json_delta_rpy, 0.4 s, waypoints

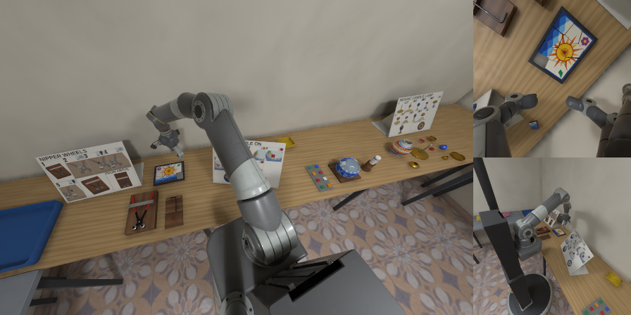R 715 204 175, 3 1 -100, 93 36 3, 47, tips 0 -37 158, 30 124 157, 0 34 161, -30 122 159. Base. Head -25 53. Camera 7 125 922, 55 -26 -79, -42 -91 0

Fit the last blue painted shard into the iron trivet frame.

{"arm": {"position": {"x": 33.7, "y": -67.5, "z": 15.0}, "rotation": {"roll": -1.0, "pitch": 0.1, "yaw": 27.2}, "thumb": {"thumb_x": 0.0, "thumb_y": -0.6, "thumb_z": 0.1}, "index": {"index_x": 0.0, "index_y": -0.4, "index_z": 0.4}, "middle": {"middle_x": 0.0, "middle_y": 0.1, "middle_z": -0.1}, "ring": {"ring_x": 0.0, "ring_y": 3.3, "ring_z": -3.2}}, "head": {"pan": 0.1, "tilt": 0.0}}
